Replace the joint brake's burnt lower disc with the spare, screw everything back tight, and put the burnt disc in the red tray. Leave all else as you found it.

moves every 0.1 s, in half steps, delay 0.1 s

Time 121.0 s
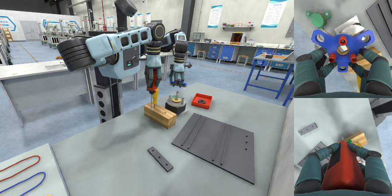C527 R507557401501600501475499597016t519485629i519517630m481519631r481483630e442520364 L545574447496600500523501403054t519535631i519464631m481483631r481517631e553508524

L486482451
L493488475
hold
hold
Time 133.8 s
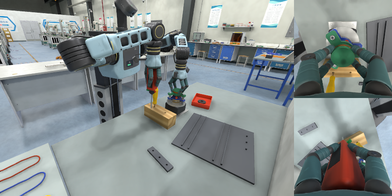C527 R507557402501600501475499597016t519485629i519517630m481519631r481483630e442520364 L549582441500600500567500426034t519524630i519474631m481474631r481526631e552510516

L499500504i502537482m502538482r502462481
L499502504i502537482m502538482r502462481
L499502504i502537482m502538482r502462481
L498502503i502537482m502538482r502462481
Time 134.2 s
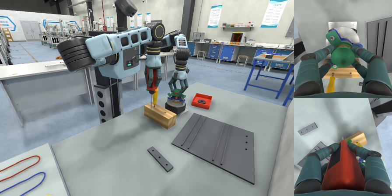C527 R507557402501600501475499597016t519485629i519517630m481519631r481483630e442520364 L549583441500600500567500426034t519524630i519474631m481474631r481526631e552511516

Li502537482m502538482r502462481
Li502537482m502538481r502462481
Li502537482m502538482r502462481
Li502537482m502538482r502462481
Li502537482m502538482r502462481
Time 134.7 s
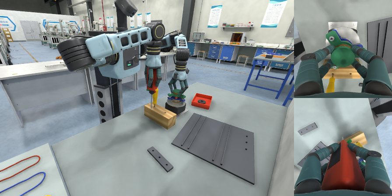C527 R507557402501600501475499597016t519485629i519517630m481519631r481483630e442520364 L549584441500600500567500426034t519524630i519474631m481474631r481526631e552511516

L498500503t499482494i501529488m501530488r501470488
Lt500494498i501510497m501511497r501489497
L498496503t500501500i500499500m500499500r500501500
R505490503 L498484503t500503500i500497500m500497500r500503500
R515482503 L497468505499500502500t500504500i500495500m500495500r500504500
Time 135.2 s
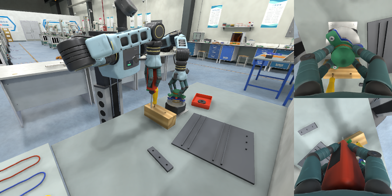C527 R507557402501600501475499597016t519485629i519517630m481519631r481483630e443520364 L549584441500600500567500426039t519527631i519472631m481472631r481528631e552511516

R535466503 L484446518494496505500t499517500i500483500m500483500r500516500
R551452504 L470432535486494512500t499529500i500472499m500473499r500527499
R575440512 L452430557477488518500t500534500i500467500m500467500r500533500
R592438526 L438432574470486525500
